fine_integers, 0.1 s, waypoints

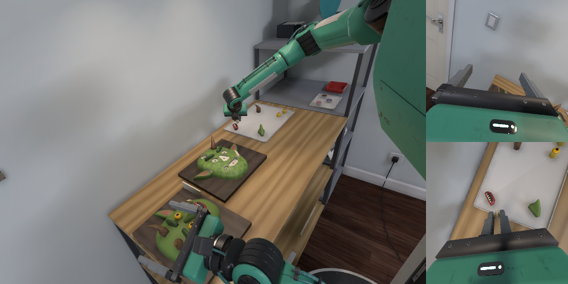R 482 -679 108, 0 -56 -83, -100 1 0, 14. L 576 93 285, 95 -30 -7, -27 -93 23, 110. Base. Camera 374 338 688, 20 -80 -57, -98 -16 -13
48196,-67917,10831,18767,-18882,5736,1384,57589,9273,28492,20677,-719,18591,11000,0,0,0

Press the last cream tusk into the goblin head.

49421,-56582,12831,23267,-14596,7108,13,57604,9298,28454,20673,-711,18591,11000,-13,66,1
